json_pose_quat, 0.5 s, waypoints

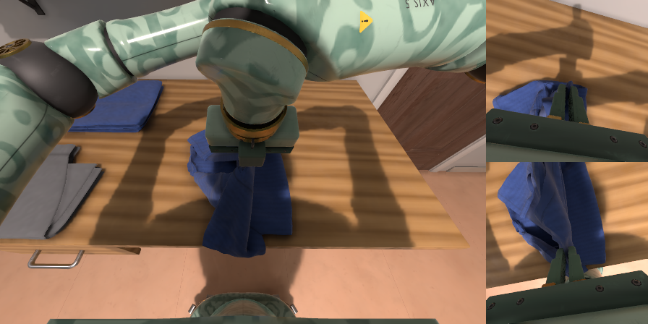R 412 -10 935, 25 0 -97, -1 -100 0, 7. L 657 -12 931, 52 -1 -86, -1 -100 0, 8. Base. Head 0 54. Camera 218 2 1193, 58 0 -81, 0 -100 0
{"right": {"position": [0.412, -0.010, 0.935], "rotation": [0.000, 0.992, -0.005, 0.127], "gripper": 0.007}, "left": {"position": [0.657, -0.012, 0.931], "rotation": [0.002, 0.963, -0.006, 0.268], "gripper": 0.008}, "base": [0.000, 0.000, 0.000], "head": [0.000, 0.948]}

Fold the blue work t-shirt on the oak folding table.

{"right": {"position": [0.412, -0.011, 0.935], "rotation": [-0.001, 0.992, -0.005, 0.127], "gripper": 0.008}, "left": {"position": [0.657, -0.014, 0.931], "rotation": [0.000, 0.963, -0.006, 0.268], "gripper": 0.005}, "base": [0.002, -0.116, -0.003], "head": [-0.001, 0.946]}
